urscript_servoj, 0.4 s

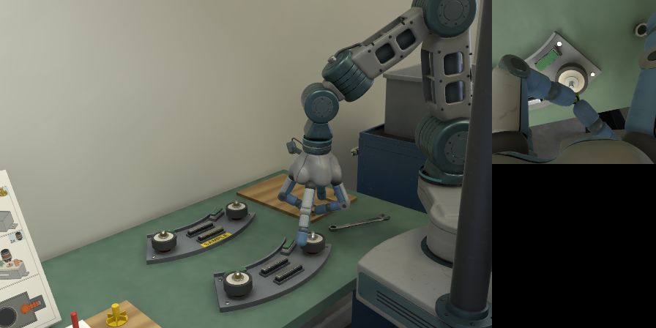R joints 38 -99 1 133 3 44 -161, 343 137 88, 5 2 -100, -77 -64 -5, 5, tips 0 -11 128, 112 0 148, 0 12 128, -112 0 148. Torso joints 566. Camera -448 787 582, 80 -49 -34, -53 -85 -4
servoj([0.6671, -1.7226, 0.0121, 2.3149, 0.0548, 0.7716, -2.8154])
rq_move(247)
set_thumb([0.000, -0.011, 0.128])
set_index([0.112, 0.000, 0.148])
set_middle([0.000, 0.012, 0.128])
set_ring([-0.112, 0.000, 0.148])
set_torso([0.566])

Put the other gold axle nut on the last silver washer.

servoj([0.6351, -1.6746, 0.1239, 2.3103, 0.0029, 0.7104, -2.8554])
rq_move(251)
set_thumb([0.000, -0.010, 0.126])
set_index([0.111, 0.000, 0.148])
set_middle([0.000, 0.011, 0.127])
